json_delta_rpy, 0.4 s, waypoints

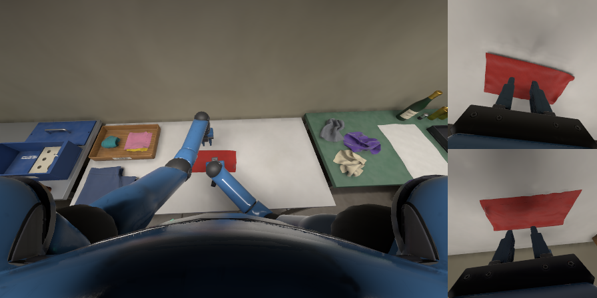R 460 45 137, 50 1 -86, -9 100 -4, 35. L 606 106 135, -4 -2 -100, 7 -100 2, 34. Base. Head 0 60. Camera 97 0 945, 50 0 -87, 0 -100 0

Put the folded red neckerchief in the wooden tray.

{"right": {"position": {"x": 2.1, "y": 11.5, "z": -92.9}, "rotation": {"roll": 2.3, "pitch": 1.4, "yaw": -6.7}}, "left": {"position": {"x": 4.3, "y": -14.1, "z": -91.8}, "rotation": {"roll": 1.1, "pitch": 1.8, "yaw": -3.1}}, "base": {"forward": 0.0, "left": -0.1, "turn_left": 0.0}, "head": {"pan": -0.1, "tilt": 0.0}}
